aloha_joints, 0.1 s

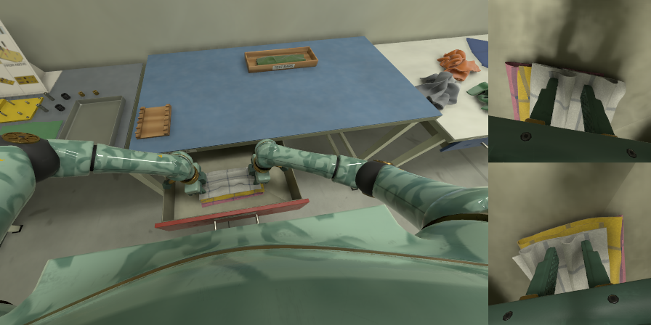R joints 38 27 -72 91 69 -86 -7, 377 -99 746, 1 14 -99, -100 -1 -1, 30. L joints 74 27 -125 93 77 -48 3, 372 127 745, 0 -14 -99, 100 0 0, 30. Torso joints 384. Base. Camera 114 -10 1402, 47 -7 -88, -15 -99 0
[1.299, 0.472, -2.175, 1.620, 1.352, -0.846, 0.053, 0.27, 0.666, 0.475, -1.252, 1.584, 1.207, -1.498, -0.119, 0.27, 0.384, 0.000, 0.000, 0.000]

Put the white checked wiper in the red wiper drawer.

[1.296, 0.476, -2.177, 1.634, 1.336, -0.850, 0.071, 0.33, 0.661, 0.478, -1.254, 1.594, 1.202, -1.499, -0.111, 0.33, 0.384, 0.000, 0.000, 0.000]
